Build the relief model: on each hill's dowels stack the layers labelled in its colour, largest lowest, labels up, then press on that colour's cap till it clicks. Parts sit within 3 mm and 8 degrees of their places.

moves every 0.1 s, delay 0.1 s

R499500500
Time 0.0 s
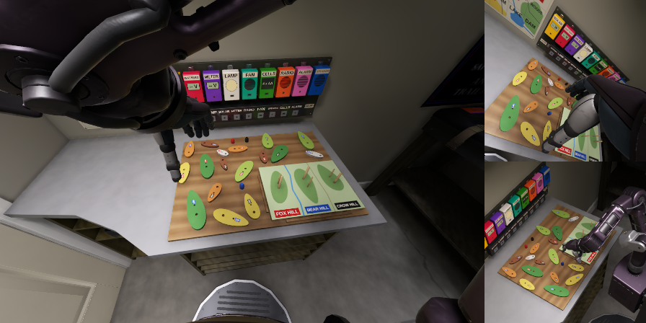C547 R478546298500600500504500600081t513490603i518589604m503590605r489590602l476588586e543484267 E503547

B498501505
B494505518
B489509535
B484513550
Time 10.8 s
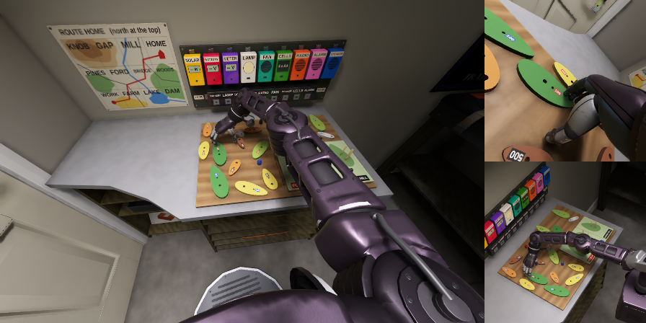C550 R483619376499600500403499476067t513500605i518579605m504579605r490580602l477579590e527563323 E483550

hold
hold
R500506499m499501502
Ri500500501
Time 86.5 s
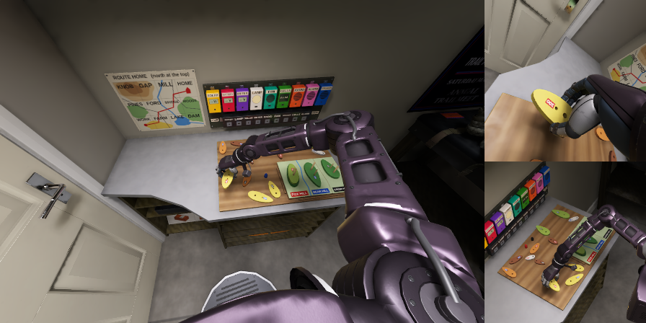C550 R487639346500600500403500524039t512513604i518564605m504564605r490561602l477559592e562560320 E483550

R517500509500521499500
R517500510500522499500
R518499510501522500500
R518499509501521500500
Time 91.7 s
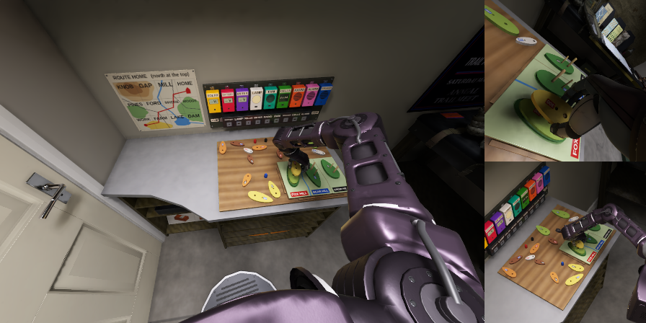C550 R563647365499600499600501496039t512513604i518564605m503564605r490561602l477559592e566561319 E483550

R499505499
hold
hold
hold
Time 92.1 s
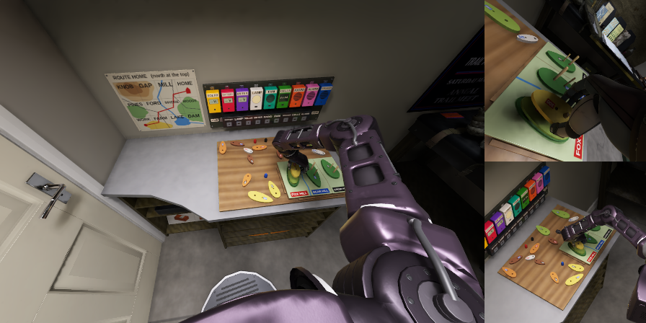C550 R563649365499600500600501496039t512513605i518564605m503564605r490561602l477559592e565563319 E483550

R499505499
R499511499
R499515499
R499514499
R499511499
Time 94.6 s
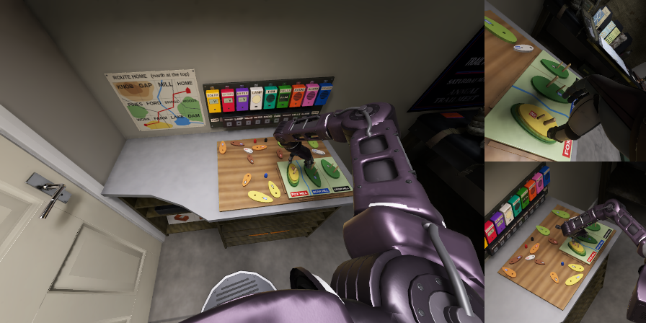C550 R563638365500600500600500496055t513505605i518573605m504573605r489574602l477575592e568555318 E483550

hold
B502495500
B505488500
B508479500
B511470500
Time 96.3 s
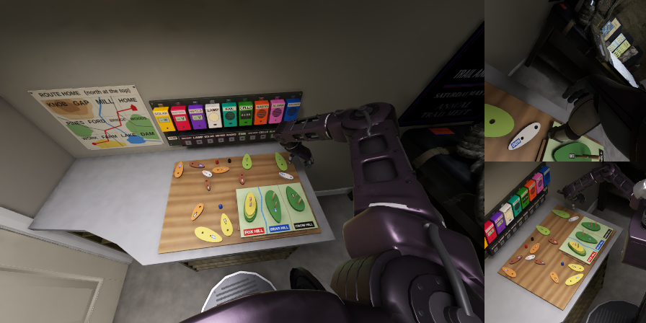C550 R563638364500600500600500496055t513505605i518573605m504573605r489574602l477575592e568555318 E483550

B512468500
B509476500
B505485500
hold
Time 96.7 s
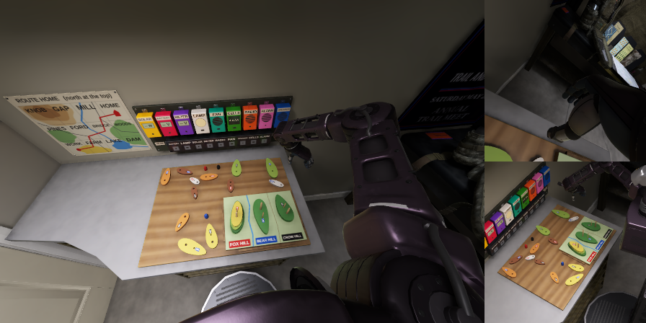C550 R562638364500600500600500496055t513505605i518573605m504573605r489574602l477575592e567555318 E483550

hold
hold
hold
hold
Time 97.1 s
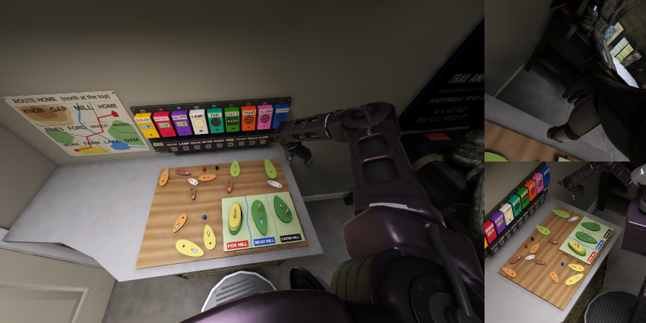C550 R563638364500600500600500496055t513505605i518573605m504573605r489574602l477575592e568555318 E483550

R492503503500498500500t500496500i500504500m500504500r500504500l500503499
R481504507500495500500
R468507511500492500500t500497500l500503499
R461509514500490500500
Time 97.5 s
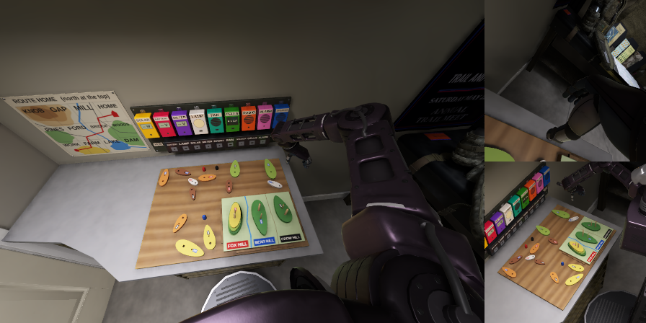C550 R559639366500600500600500499061t513503605i518576605m504576605r489576603l476577591e565556319 E483550

R458511516501489500500
R460510516501489500500
R466509513501491500500
R474506509500493500500
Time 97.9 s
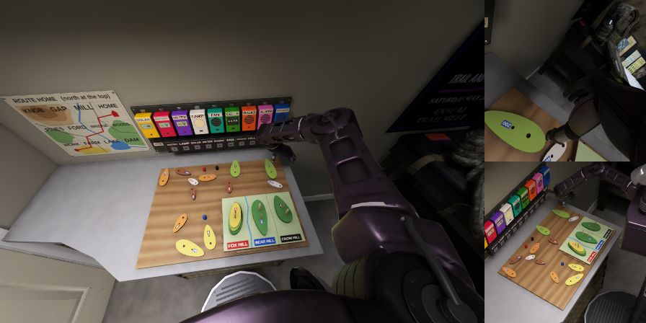C550 R544643372500600500599500514062t513502605i518576605m504577605r489577602l476578591e553562323 E483550

R485503504
hold
R499499499
hold
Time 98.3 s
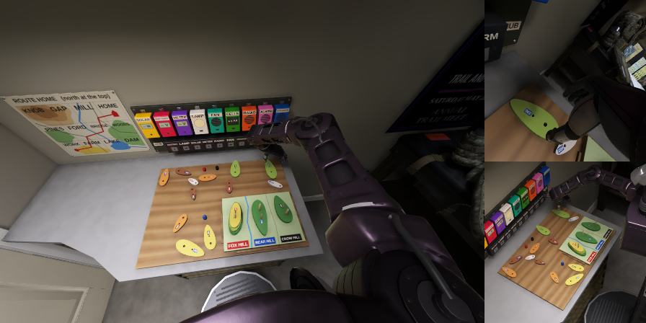C550 R538645375500600500598500520062t513502605i518576605m504577605r489577602l476578591e547565323 E483550

hold
hold
hold
R499499499
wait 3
R500510499500499500500
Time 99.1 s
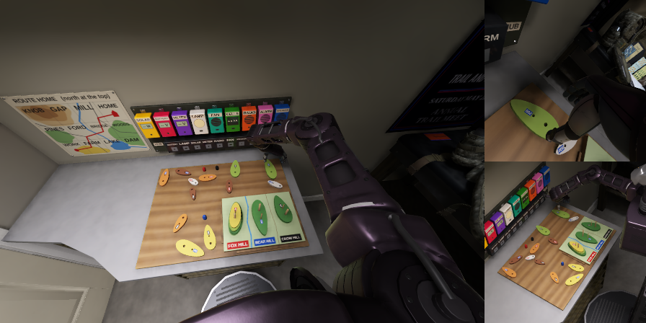C550 R537645375500600500598500520062t513502605i518576605m504577605r489577602l476578591e546565323 E483550

R500522499e490515498
R500530500
R500530500
R500527499
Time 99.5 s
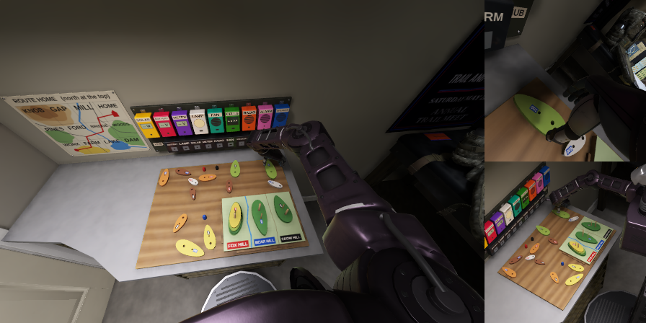C550 R537654375500600499598500520062t513502605i518576605m504577605r489577602l476578591e543570322 E483550

R500522499
R500516499
R499512499
R499508499
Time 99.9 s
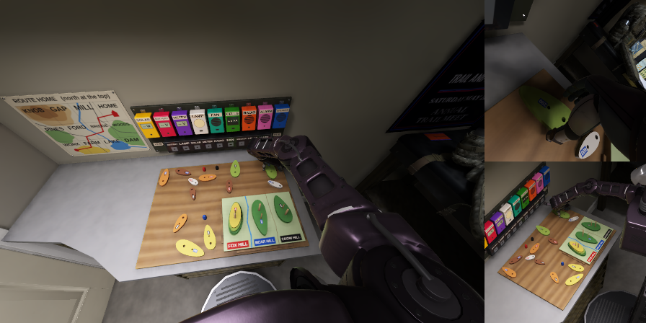C550 R538663375500600499598500520062t513502605i518576605m504577605r489577602l476578591e538579320 E483550

R499505499
hold
hold
hold
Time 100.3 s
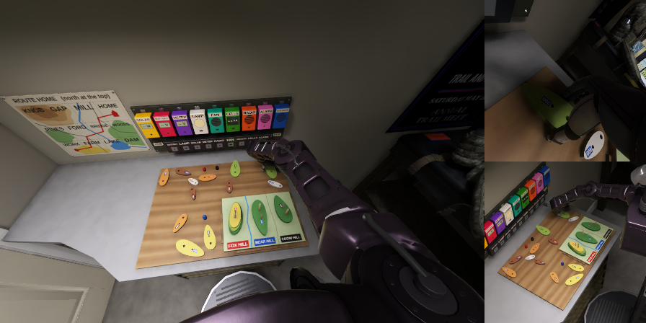C550 R538665376500600500598500520062t513502605i518576605m504577605r489577602l476578591e536582319 E483550

R500500499t500505500i500495500m500495500r500496500l500492501
hold
Ri500495500m500495500r500496500l500493501
Rt500504500i500495500m500495500r500496500l500495500
Rt500504500i500495500m500495500r500495500l500495500
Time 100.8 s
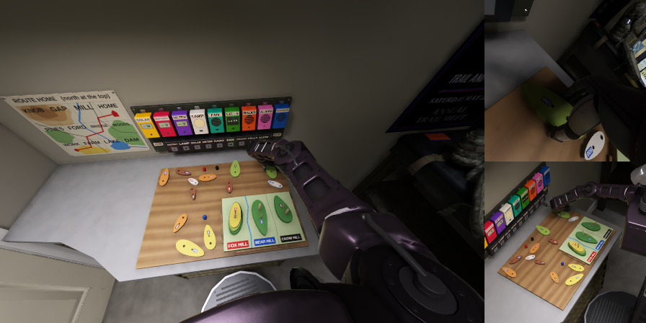C550 R538665376500600500598500520052t513506605i518571605m504571605r489573602l476569592e536582319 E483550

Rt500504500i500495500m500495500r500495500l500496500
Rt500499500i500498500m499500500r500495500l500495500
Rt500507500i500497500m500499500r500494500l500499500
Rt500515498i500494499m500497499
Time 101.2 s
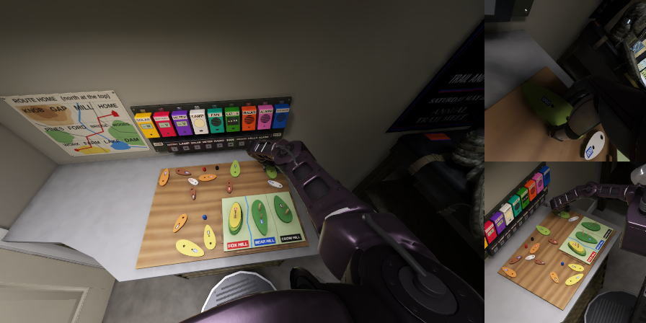C550 R538665376500600500598500520049t513507605i518568605m503568605r489567602l476563592e536582319 E483550

Rt501520497i500492499m500495499r500497499
Ri500491499
R499495499t500519497i499489499m500493499l500499500
R499486499501499500500
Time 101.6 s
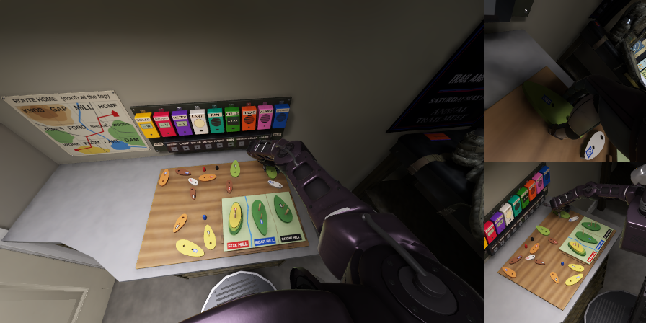C550 R538665376500600500598500520046t514510604i518567605m503568605r489566602l476564592e536582319 E483550

R499482498501497500500
R499484498500495500500
R498489497500491500500
R496492497500485500500
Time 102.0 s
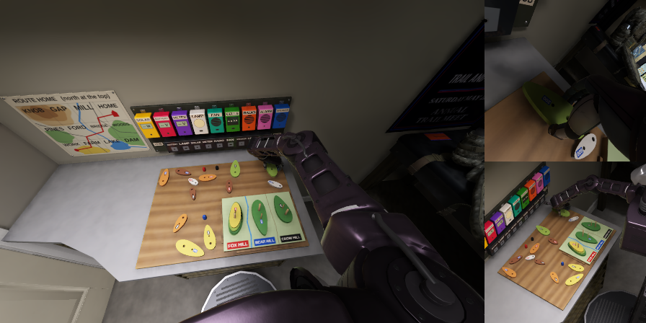C550 R537659375500600500597500526045t514510604i517567605m503568605r489566602l476563592e541576321 E483550

R495493495500481500500
R495493495500480500500
R495493494500480500500e521489499
R494493494499479500500t498519497i500489498e523493497
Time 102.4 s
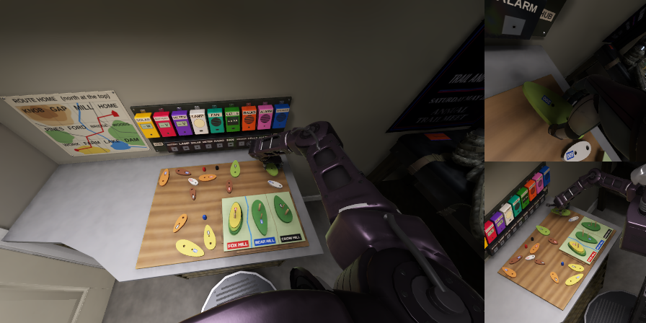C550 R536657374500600500587500549045t514510604i517567605m503568605r489566602l476563592e548570322 E483550

R494492493500479500500e525496496
R495493493500479500500e523497496
R495493492500480500500e522495495
R494493492500480501500e522497494
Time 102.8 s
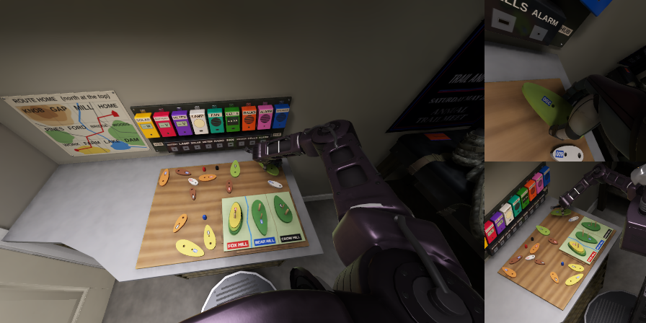C550 R534654372500600500569500572045t512509604i517567605m503567605r489566602l476563592e557568321 E483550

R494493491500479501500e523498493
R495493490500479500500
R495493490500480500500
R495493490500480500500
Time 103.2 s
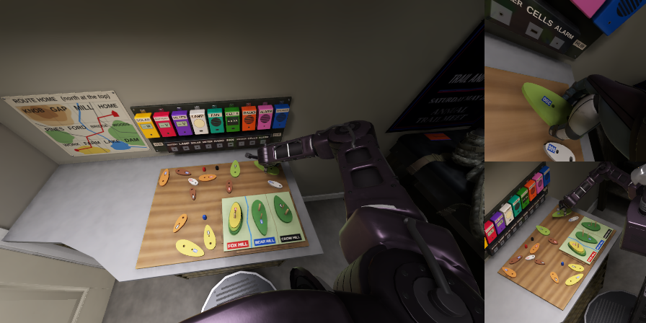C550 R532652369500600500546500589045t512509604i517567605m503567605r489566602l476563592e565566318 E483550

R495493489500479500500e521497491
R495493489500479500500e521499490
R496493489500481500500t501519497i500490499e517497492
R496494490500484500500
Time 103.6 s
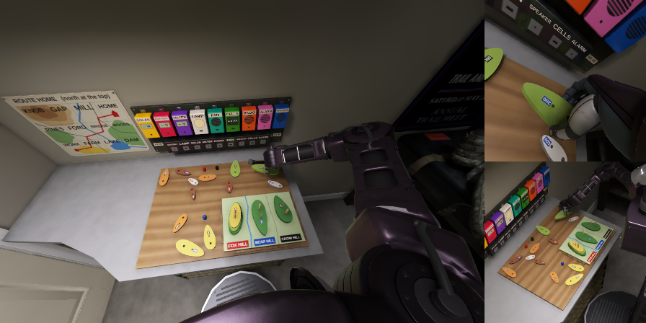C550 R530649365500600500518500598045t512509604i517567605m503567605r489566602l476563592e572565316 E483550

R496496492500488500500
R498497494500492500500
R498498496500495500500
hold
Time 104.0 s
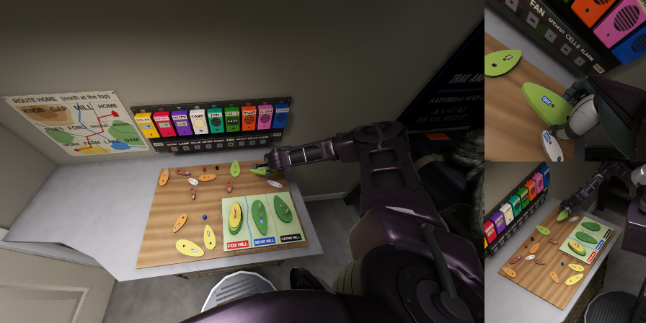C550 R529648362500600500503500600045t512509604i518567605m503567605r489566602l476563592e576563314 E483550

hold
hold
R498497495500494500500
R497495491500487500500
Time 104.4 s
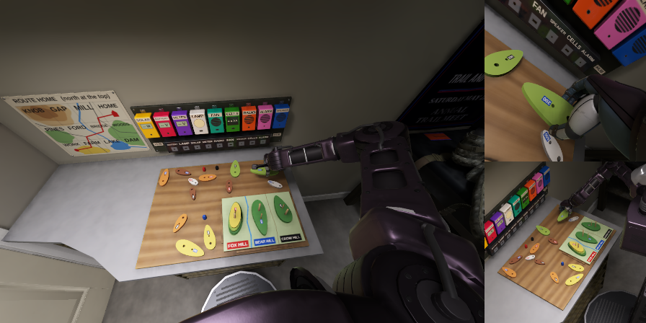C550 R529648362500600500501500600045t512509604i518567605m503567605r489566602l476563592e577563314 E483550

R496494487500482500500e516499490
R495493486500480500500
R495493484500479500500
R495493484500479501500
